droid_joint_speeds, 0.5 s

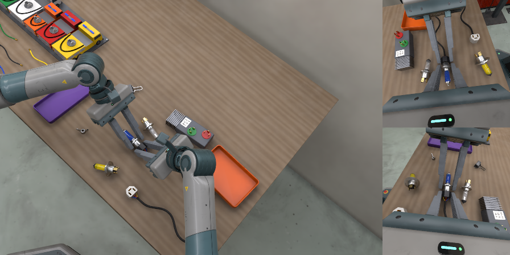R joints 34 31 -35 99 -103 76 -45, 607 -88 20, 9 70 -71, 99 -13 0, 29. L joints 49 16 -51 87 -107 83 -45, 612 -49 25, -8 -57 -82, -99 13 0, 33. Torso joints 752. Camera 269 -357 973, 45 18 -88, 53 -84 10

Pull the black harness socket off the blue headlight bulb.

[0.07, 0.02, 0.01, 0.07, 0.03, 0.06, 0.10, 1.00, 0.06, 0.01, 0.02, 0.06, 0.04, 0.06, 0.08, 0.82, 0.000]
